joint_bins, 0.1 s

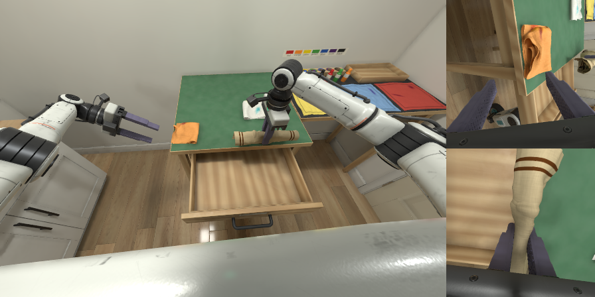R joints 62 36 -62 90 67 -100 -42, 502 -209 862, 0 0 -100, 100 -2 0, 20. L joints 69 23 -50 8 106 -95 -24, 587 251 846, -2 -80 -61, -1 -61 80, 85. Torso joints 363. Base. Head -6 54. Camera 143 -7 1322, 58 -6 -81, -10 -100 0

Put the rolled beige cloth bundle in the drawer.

126 131 129 136 128 127 133 29 128 128 128 128 128 128 128 168 128 128 128 128 128 128
